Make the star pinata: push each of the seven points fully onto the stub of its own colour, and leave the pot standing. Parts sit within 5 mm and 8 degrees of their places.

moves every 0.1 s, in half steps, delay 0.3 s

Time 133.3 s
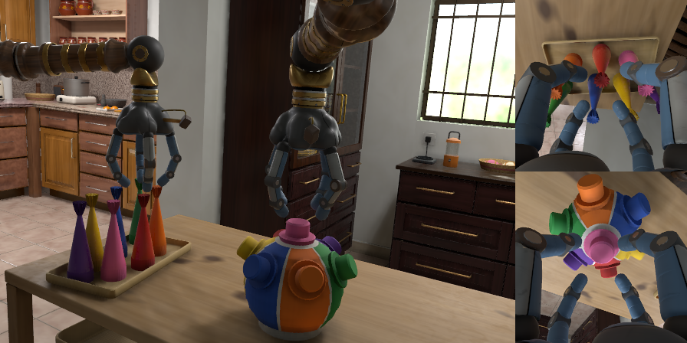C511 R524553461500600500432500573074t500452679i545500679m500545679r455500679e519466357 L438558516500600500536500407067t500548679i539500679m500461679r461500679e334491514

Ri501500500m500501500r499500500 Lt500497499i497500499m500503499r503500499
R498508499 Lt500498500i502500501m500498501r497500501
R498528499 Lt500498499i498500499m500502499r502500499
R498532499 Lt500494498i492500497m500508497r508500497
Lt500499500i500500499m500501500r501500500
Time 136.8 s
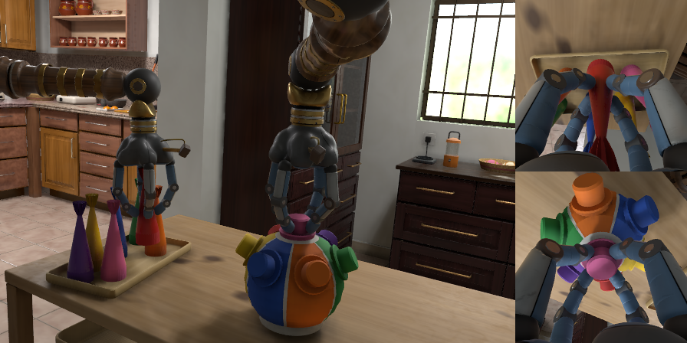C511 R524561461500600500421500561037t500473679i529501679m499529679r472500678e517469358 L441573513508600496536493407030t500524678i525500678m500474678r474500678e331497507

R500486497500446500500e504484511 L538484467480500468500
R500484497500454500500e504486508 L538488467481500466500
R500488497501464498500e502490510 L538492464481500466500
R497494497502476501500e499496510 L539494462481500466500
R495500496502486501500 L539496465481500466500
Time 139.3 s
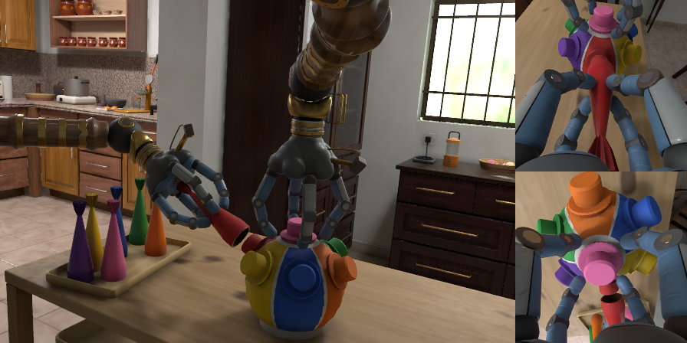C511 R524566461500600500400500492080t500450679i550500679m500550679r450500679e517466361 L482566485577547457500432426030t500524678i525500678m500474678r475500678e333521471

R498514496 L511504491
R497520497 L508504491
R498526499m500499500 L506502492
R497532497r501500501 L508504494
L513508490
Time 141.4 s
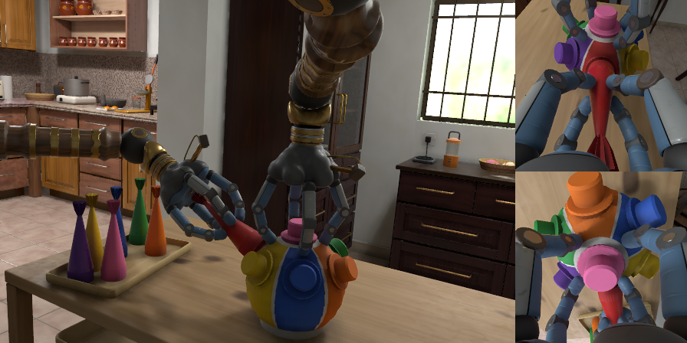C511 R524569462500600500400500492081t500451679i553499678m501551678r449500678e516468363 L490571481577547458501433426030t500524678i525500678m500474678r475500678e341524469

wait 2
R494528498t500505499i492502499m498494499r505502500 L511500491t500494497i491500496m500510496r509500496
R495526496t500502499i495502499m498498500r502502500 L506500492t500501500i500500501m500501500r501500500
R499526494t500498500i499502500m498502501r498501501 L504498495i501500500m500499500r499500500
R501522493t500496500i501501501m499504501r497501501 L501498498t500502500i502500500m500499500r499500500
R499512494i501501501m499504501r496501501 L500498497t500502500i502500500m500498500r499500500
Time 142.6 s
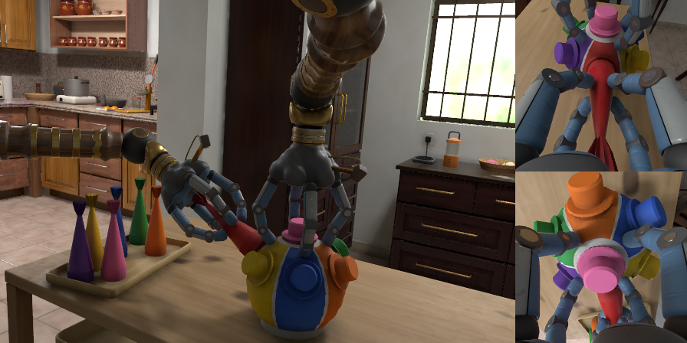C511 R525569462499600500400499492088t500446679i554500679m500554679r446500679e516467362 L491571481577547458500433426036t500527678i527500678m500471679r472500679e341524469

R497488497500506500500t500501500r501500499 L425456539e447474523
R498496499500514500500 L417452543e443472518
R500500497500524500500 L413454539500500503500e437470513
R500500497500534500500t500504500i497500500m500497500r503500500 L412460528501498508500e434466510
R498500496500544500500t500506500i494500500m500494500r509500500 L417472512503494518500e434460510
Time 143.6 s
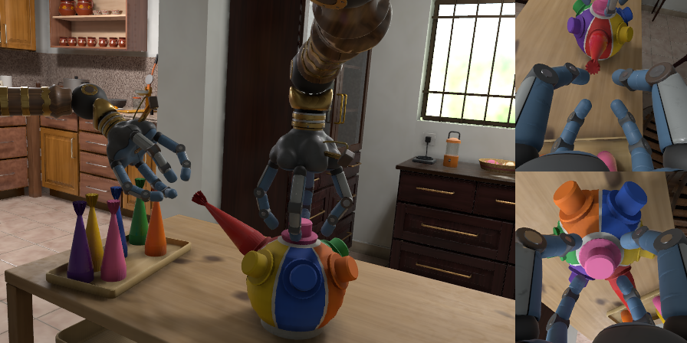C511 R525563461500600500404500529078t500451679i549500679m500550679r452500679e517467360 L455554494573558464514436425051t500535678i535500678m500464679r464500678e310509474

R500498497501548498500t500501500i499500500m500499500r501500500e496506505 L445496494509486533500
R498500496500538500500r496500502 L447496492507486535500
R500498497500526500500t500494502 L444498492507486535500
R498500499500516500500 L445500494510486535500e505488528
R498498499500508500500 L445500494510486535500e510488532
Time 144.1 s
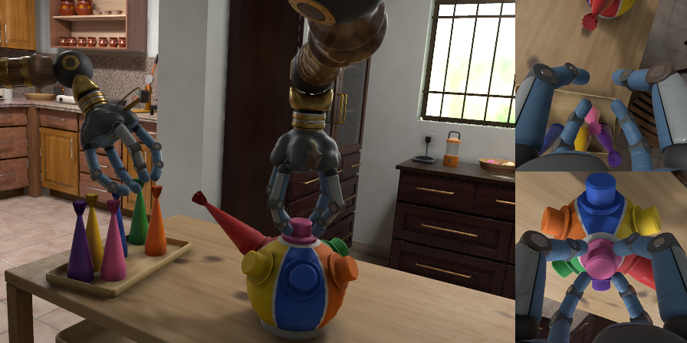C511 R525563461500600500432500573054t500462677i536500676m500536676r465500675e516470359 L439554494554581479543451424051t500535678i535500678m500464679r464500678e301501477

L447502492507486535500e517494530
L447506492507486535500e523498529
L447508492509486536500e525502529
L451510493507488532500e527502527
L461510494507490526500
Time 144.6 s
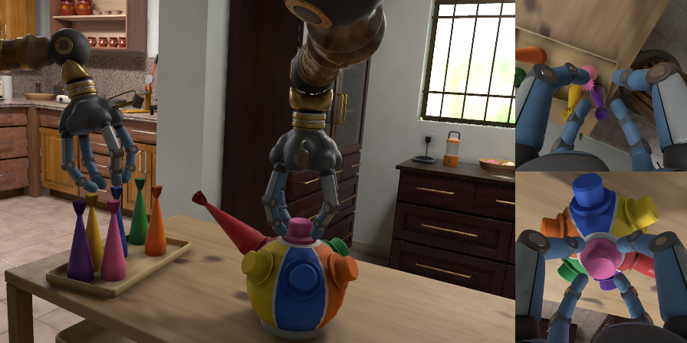C511 R525563461500600500443500582067t500456679i543500679m500543679r456500679e515471359 L423554493528596492566475429051t500535678i535500678m500464679r464500678e301498482

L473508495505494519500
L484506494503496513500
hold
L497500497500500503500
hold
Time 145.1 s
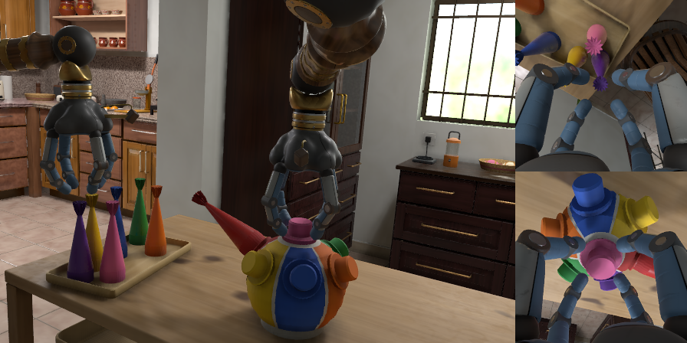C511 R525563461500600500443500582067t500456679i543500679m500543679r456500679e516471359 L411557493503600500577498436051t500535678i535500678m500464679r464500678e305497487

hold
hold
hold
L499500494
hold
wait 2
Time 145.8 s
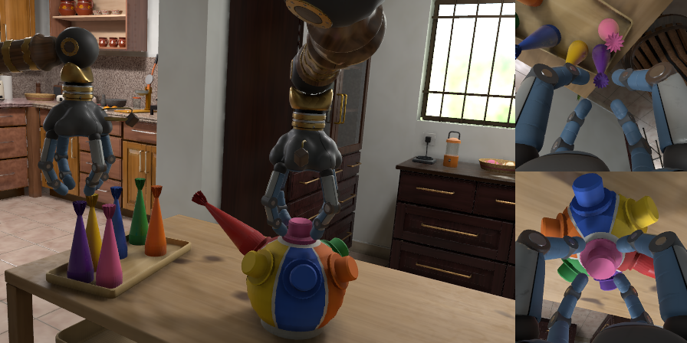C511 R525563461500600500443500582067t500456679i543500679m500543679r456500679e516471359 L410558493500600500578500437051t500535678i535500678m500464679r464500678e306498488

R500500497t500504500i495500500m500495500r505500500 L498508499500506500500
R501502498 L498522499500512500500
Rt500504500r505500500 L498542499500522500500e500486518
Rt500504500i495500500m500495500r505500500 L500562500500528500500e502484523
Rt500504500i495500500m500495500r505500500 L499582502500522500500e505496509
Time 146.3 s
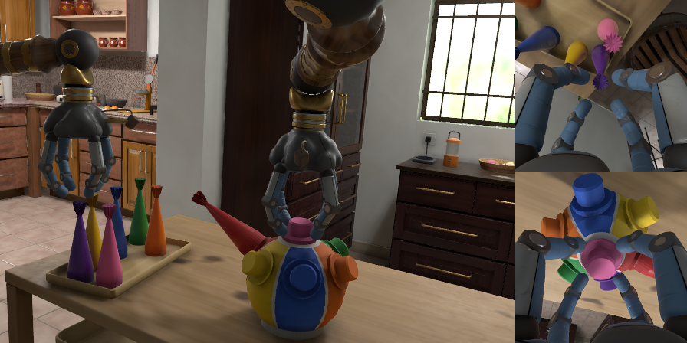C511 R525563461500600500443500582066t500457679i543500679m500543679r457500679e515471359 L410559492500600500577500436051t500535678i535500678m500464679r464500678e306498488

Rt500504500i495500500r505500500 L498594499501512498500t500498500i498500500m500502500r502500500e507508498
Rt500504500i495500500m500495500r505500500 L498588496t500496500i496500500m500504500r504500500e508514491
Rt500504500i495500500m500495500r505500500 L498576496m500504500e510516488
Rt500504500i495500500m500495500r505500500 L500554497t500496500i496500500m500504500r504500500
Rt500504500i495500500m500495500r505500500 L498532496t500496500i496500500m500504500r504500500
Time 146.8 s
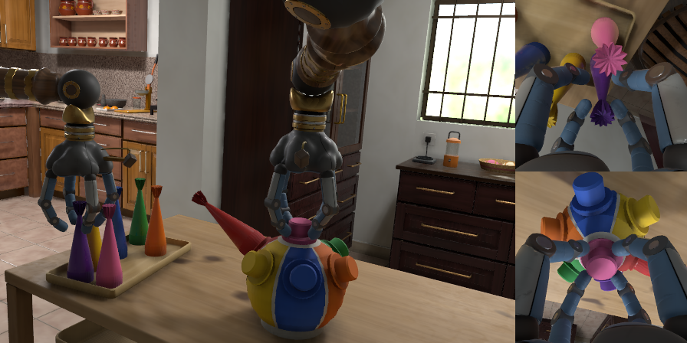C511 R525563462500600500443500582051t500464679i534500679m500535679r465500679e515471360 L410581493499600500563501422049t500534678i535500678m500465679r465500678e306496491

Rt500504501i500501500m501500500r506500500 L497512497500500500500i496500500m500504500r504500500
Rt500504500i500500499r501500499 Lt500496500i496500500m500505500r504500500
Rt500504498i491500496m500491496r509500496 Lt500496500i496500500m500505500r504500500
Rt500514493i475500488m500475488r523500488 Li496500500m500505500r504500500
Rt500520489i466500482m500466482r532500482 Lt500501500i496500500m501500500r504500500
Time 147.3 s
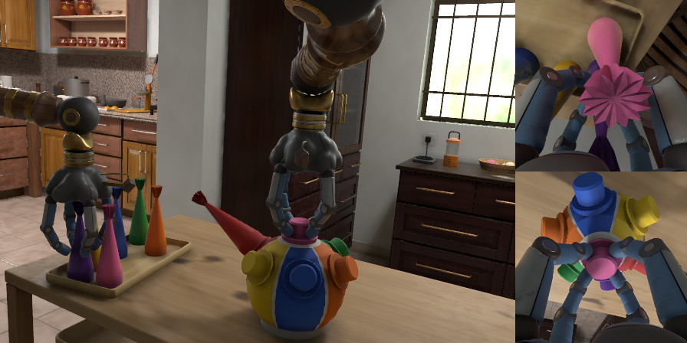C511 R525563462500600500443500582042t500470679i531500680m500532680r470500680e515471360 L409592493500600500563500422037t500528678i529500678m500471679r471500678e308499488

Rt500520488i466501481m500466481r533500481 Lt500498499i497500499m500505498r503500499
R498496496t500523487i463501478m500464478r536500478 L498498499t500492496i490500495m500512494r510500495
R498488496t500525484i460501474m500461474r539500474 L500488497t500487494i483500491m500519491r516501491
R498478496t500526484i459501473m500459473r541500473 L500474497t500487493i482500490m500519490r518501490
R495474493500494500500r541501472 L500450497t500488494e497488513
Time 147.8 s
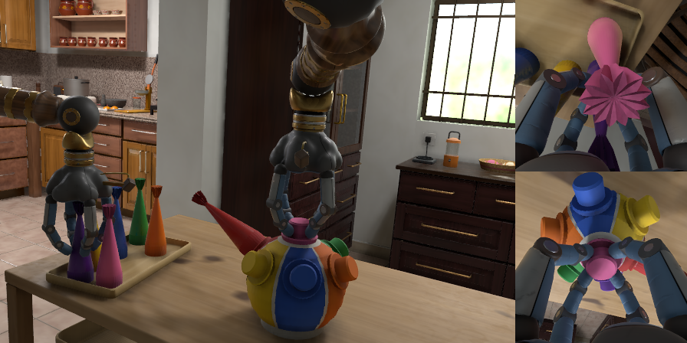C511 R525563462500600500443500582038t500472678i529499678m500529679r472500679e515471360 L409591493500600500563500422034t500527679i526500679m500473679r473500679e308499488

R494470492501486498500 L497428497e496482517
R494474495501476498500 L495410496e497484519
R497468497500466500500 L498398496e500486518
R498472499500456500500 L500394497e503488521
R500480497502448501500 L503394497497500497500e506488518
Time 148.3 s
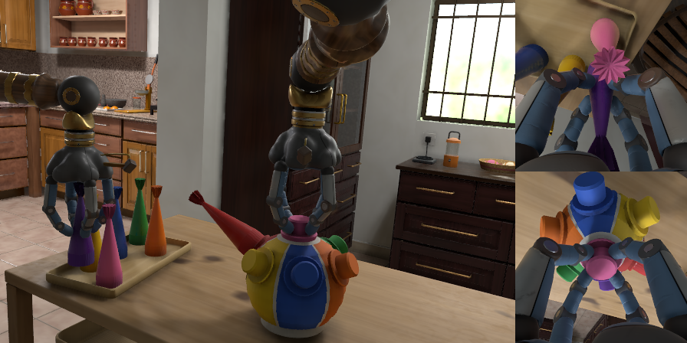C511 R525562461500600500439500579037t500472678i529500678m499529679r472500679e516470358 L410581493500600500563500422030t500525678i525500678m500475678r475500678e306496490

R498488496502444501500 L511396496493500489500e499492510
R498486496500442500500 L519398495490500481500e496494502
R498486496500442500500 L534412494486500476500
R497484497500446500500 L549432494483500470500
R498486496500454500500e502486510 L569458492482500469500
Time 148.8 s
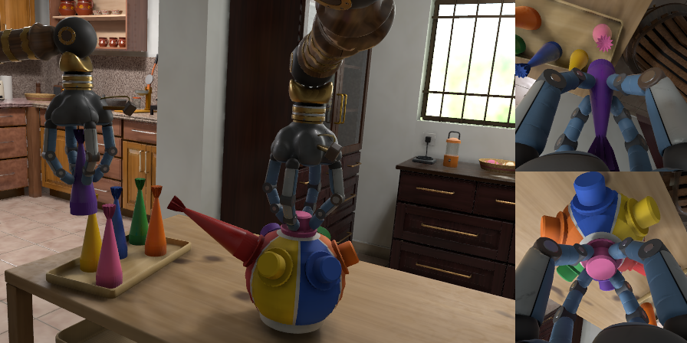C511 R524560461500600500409500540037t500472678i529500678m499529679r472500679e518466358 L412550493506600497563494423030t500525678i525500678m500475678r475500678e304492493

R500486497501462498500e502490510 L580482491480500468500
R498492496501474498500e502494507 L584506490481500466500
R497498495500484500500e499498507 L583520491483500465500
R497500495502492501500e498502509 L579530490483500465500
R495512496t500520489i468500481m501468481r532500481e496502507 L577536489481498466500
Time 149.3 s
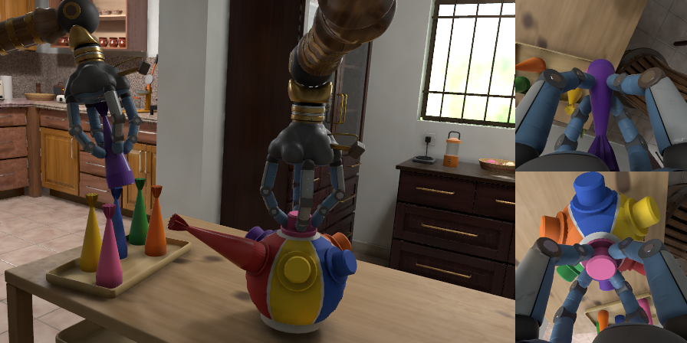C511 R524560461500600500400500497037t500472678i529500678m499529679r472500679e519464359 L430537491533593481557465426030t500525678i525500678m500475678r475500678e306498488

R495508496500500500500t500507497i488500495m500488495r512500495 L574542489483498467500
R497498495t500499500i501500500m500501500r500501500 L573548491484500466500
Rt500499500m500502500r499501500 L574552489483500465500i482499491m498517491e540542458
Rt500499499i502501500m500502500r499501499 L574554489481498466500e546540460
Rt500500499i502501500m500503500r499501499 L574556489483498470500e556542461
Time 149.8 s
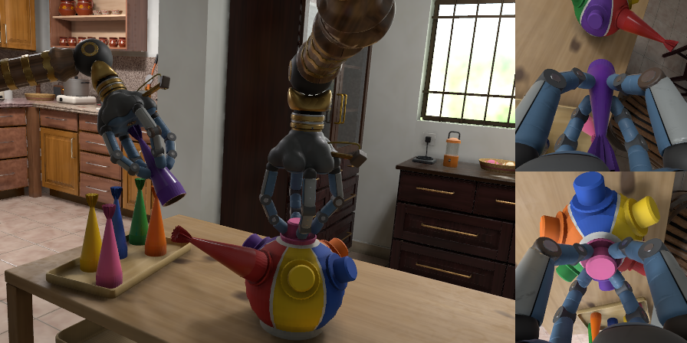C511 R524563461500600500400500491039t500471678i529499679m499529679r471499679e518464360 L453546489559574467541437434030t500525678i525500678m500475678r475500678e314510477

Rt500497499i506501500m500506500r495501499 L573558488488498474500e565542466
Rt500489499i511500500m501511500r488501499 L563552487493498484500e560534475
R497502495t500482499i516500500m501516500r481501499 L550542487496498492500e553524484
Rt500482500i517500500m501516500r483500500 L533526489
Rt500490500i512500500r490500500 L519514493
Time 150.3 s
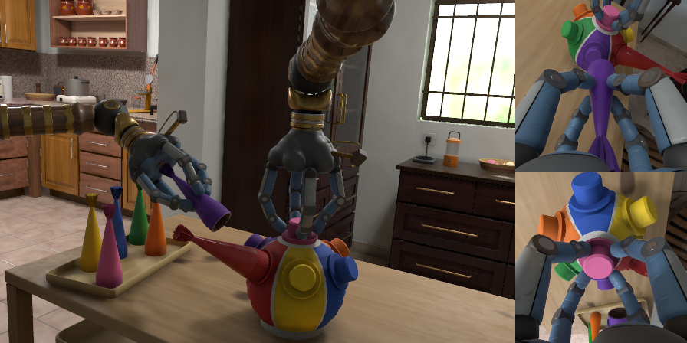C511 R524563461500600500400500491049t500465679i533500679m499534679r466499679e519464360 L473561486576550457522419445030t500525678i525500678m500475678r475500678e327521466

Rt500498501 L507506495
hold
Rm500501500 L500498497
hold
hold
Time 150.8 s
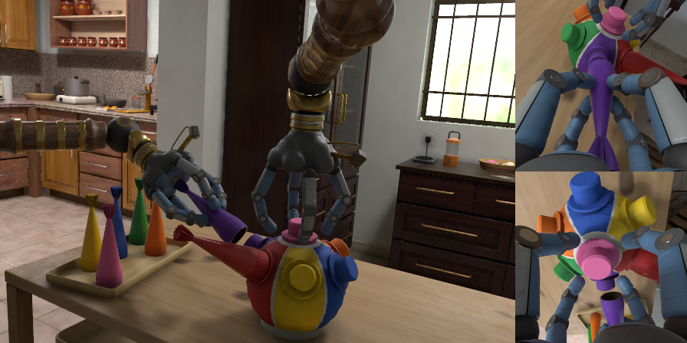C511 R524563461500600500400500491083t500448678i551500679m500551679r448500678e518464360 L480566485577547457520418446030t500525678i525500678m500475678r475500678e335524464

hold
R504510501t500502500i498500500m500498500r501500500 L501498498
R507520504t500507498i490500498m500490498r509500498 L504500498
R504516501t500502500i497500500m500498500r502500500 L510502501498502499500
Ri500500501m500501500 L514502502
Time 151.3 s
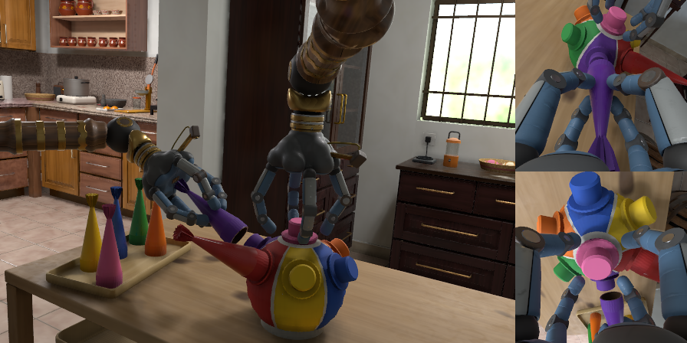C511 R524564461500600500400500491083t500449679i552500679m500551679r448500678e518464360 L481566485577547457520418446030t500525678i525500678m500475678r475500678e335524464

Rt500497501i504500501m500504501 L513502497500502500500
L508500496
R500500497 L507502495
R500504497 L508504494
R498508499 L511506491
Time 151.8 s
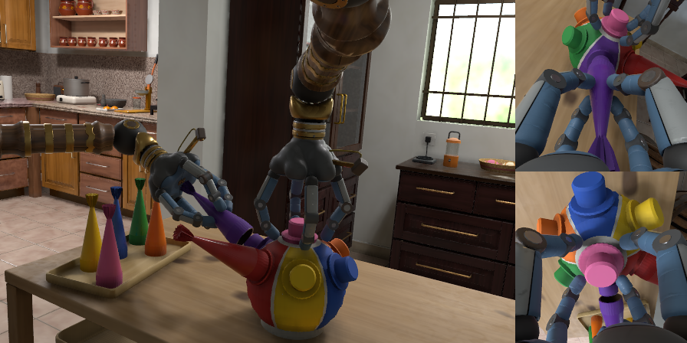C511 R525567461500600500400500491079t500451679i549500679m500549678r451500678e517466361 L484567485576547456519418446030t500525678i525500678m500475678r475500678e339526464

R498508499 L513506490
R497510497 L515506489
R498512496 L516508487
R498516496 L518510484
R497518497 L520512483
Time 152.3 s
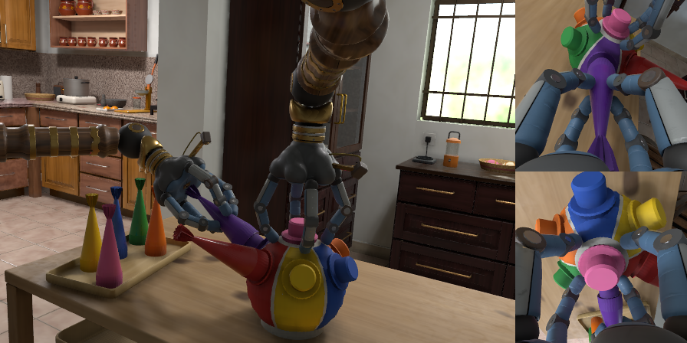C511 R525568462500600500400500491080t500450679i550500679m500550679r451500678e516467362 L487569484576547456519418446030t500525678i525500678m500475678r475500678e342527463

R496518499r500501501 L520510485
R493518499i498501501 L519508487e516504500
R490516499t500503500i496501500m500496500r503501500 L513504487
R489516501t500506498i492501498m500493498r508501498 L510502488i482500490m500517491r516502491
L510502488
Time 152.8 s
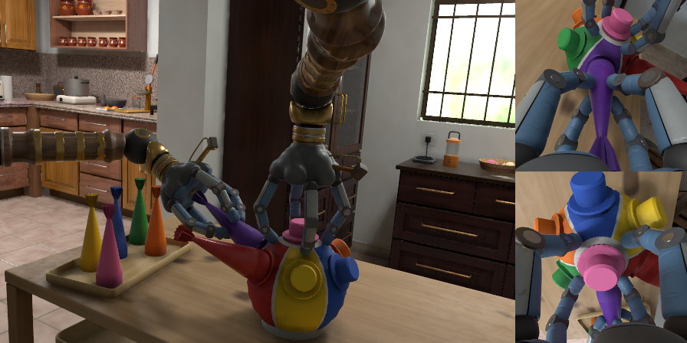C511 R525569462499600499400499491081t500450679i552499678m500550678r449499678e516467363 L491571481577547456519418446030t500525678i525500678m500475678r475500678e346528461

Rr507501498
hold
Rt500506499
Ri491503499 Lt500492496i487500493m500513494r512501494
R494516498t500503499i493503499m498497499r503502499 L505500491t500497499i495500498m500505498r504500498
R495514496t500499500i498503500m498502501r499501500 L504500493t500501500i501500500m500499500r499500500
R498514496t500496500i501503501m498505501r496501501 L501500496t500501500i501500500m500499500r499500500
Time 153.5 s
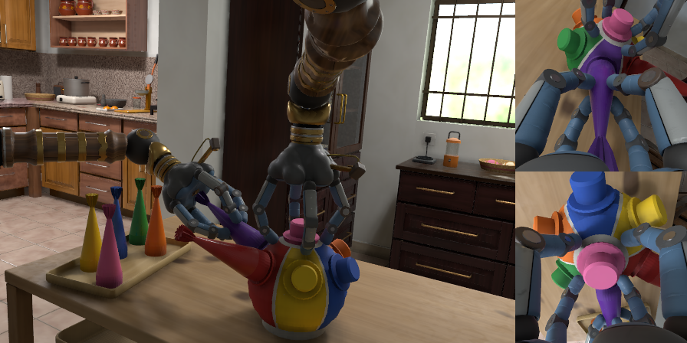C511 R525569462501600499400500491079t500450679i553497678m502549678r450498678e516467364 L492571481577547456519418446030t500525678i525500678m500475678r475500677e347528462

R499510494m499505501r495501501 L498498496t500502500i502500500m500498500r498500500
R499504494t500496501i501503501m499505501r495501501 L497498497t500502500i502500500m500498500r498500500
R498494496t500497501m500504501 L496498499t500506500i506500500m500494500r494500500
R498478496r498500501 L490494502t500509500i508500500m500492500r493500501
R499464494t500499500m499500500r500500501 L481486507
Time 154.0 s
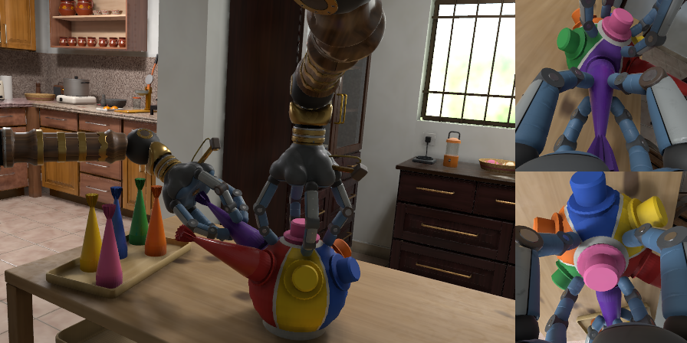C511 R526569462500600499400500491087t500447678i555499679m500553679r447500679e516467363 L492571481576547456519418446035t500527678i528500678m500472678r472500678e347528462

R498466496t500501500m500499500r501500500 L461474519t500504501i504500501
R498476496i500499500e506484502 L442464529r498500501
R498488496500506500500 L428456539
R500496497500514500500 L420452545e447476523
R498500499500524500500 L420454553500502503500e450474529
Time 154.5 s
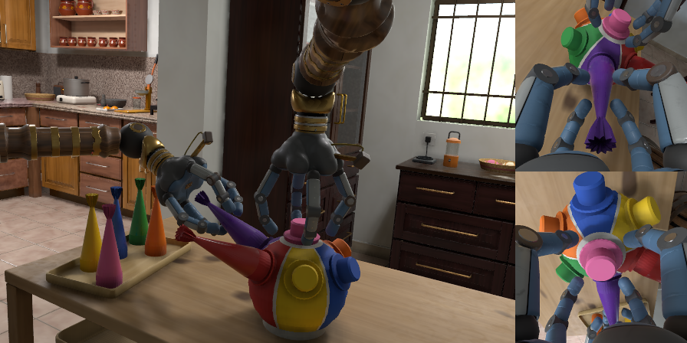C511 R526563461500600500400500491091t500445679i554501679m500555679r445500679e518465361 L486568485577547456520418446052t500536679i535500678m500465678r466500678e343527463

R500500497500534500500t500504500i497500500m500497500r503500500 L424460559503504505500e462474533
R498500496500544500500t500506500i492500500m500491500r509500500 L435470565511508512500e475470555
R500500497500552500500t500506500i490500500m500493500r505500500 L445482572519512518500e484460575
R500498497500556500500t500506500i495500500m500494500r505500500 L454488568522514524500e491454586
R500498497501558498500t500505500i495500500m500495500r505500500 L457490563524514525500e494450586
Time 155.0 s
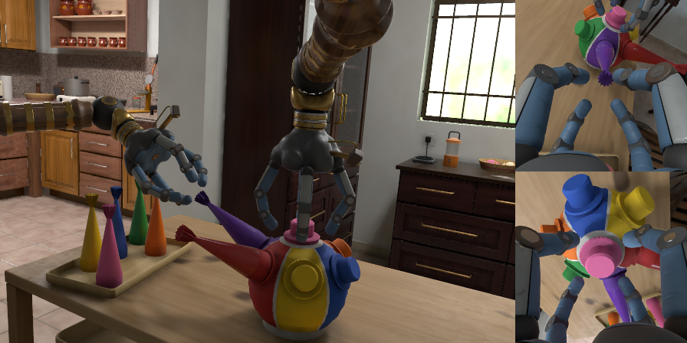C511 R525563461500600500401500514086t500448679i553500679m500554679r447500679e518465361 L464556500574551456522420444052t500536679i536500679m500464678r465500679e327520469

R498500496501558498500t500508498i490500497m500488497r512500497 L460492560524514525500e496446583
R498498496500554500500t500502500i498500500m500497500r502500500 L460492558525514526500
R500498497500546500500r501500500 L461494556526514525500
R497498497500538500500r497500501 L461494559526512525500
R497500497500526500500t500499500 L461496559525512526500
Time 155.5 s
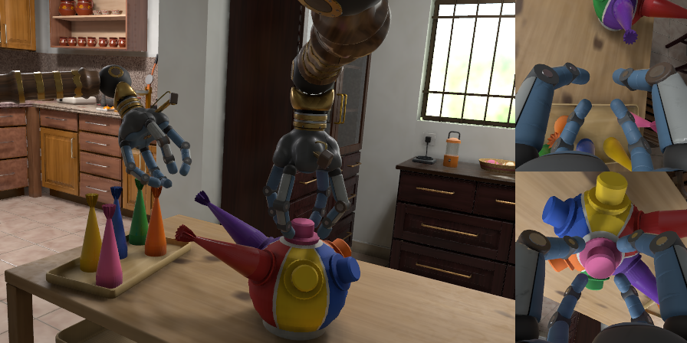C511 R526563461500600500423500563064t500458678i541500678m500541678r458500678e517468359 L451555519554574461529440425052t500536679i536500679m500464678r465500679e323507490

R500498497500516500500m500501500 L463496560525514526500
R500498497500508500500 L463498557524514525500e522470542
L461500556524512525500e527486527
L461504556525512526500e527494520
L461504556526514525500e526488522
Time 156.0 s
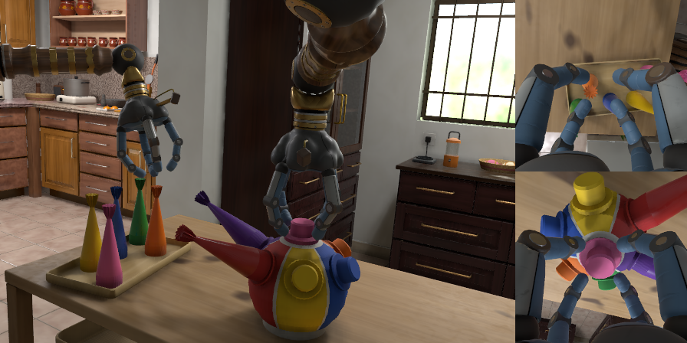C511 R526563461500600500443500582067t500456679i544500679m500543679r457500679e515471359 L440554537529592476529467410052t500536679i536500679m500464678r465500679e323492508

L466508547523512522500e521482525
L471510541520510519500e521488518
L478508529514508514500e520504507
L486504514509504511500e518510500
L492502504
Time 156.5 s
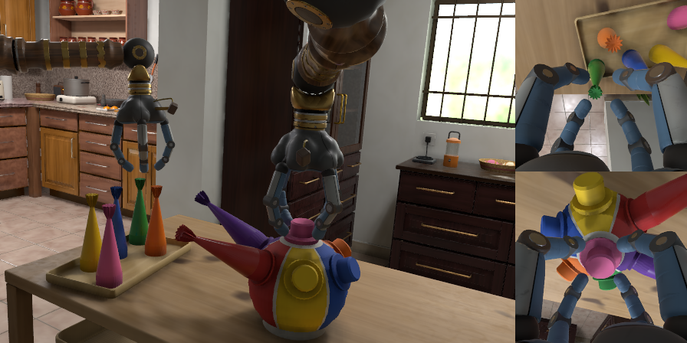C511 R526563461500600500443500582068t500456679i544500679m500544679r457500679e516471359 L429557553506600495523493403052t500536679i536500679m500464678r465500679e328488514

hold
hold
hold
R500500497t500505500i495500500m500495500r504500500 L500510497
R501502496 L500526497
R501502496t500505500m500495500r504500500 L501552496
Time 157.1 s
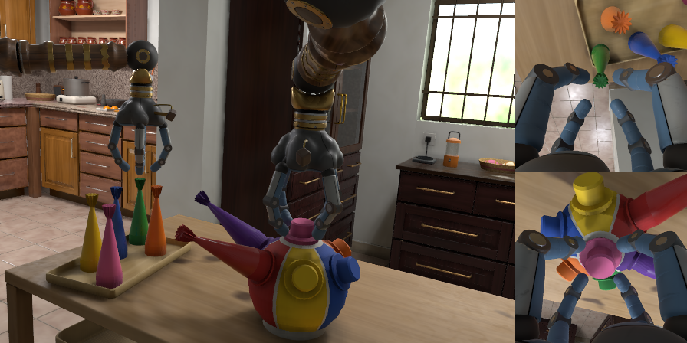C511 R526563461500600500443500582068t500456679i544500679m500544679r457500679e516471359 L426558556500600500520500402052t500536679i536500679m500464678r465500679e330489514

Rt500505500i495500500m500495500r504500500 L501574496
Rt500505500i495500500m500495500r504500500 L500588497
Rt500505500i495500500m500495500r504500500 L500592497t500497500i497500500m500502501r503500500
Rt500505500i495500500m500494500r505500500 L498582499t500495500i495500500m500504501r505500500
Rt500505500i495500500m500494500r504500500 L500566497t500495500i495500500m500504500r505500500
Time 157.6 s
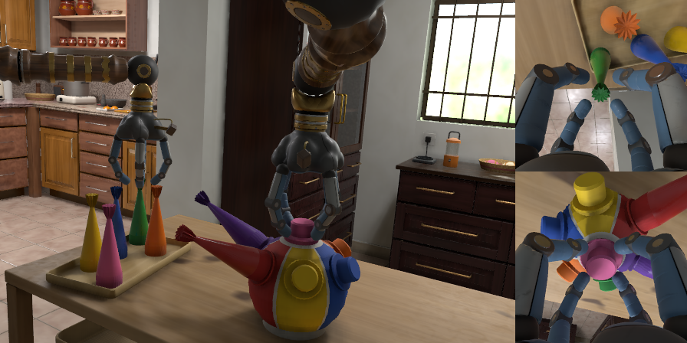C511 R526563461500600500443500582057t500462679i539500679m500538679r461500679e515471359 L426569556500600500520500402052t500536679i536500679m500464678r465500679e332493512

Rt500505500i495500500m500494500r505500500 L498544496t500495500i494500500m500506500r506500500
Rt500505500i495500500m500494500r505500500 L498526496t500495500i494500500m500506500r506500500
Rt500500499i499500500m500499499r505500500 L498508499t500495500i494500500m500505500r506500500
Rt500499499r505500500 Lt500495500i494500500m500506500r506500500
Rt500507497i491500496m500489495r507500497 Lt500495500i499500500m500503500r501500500
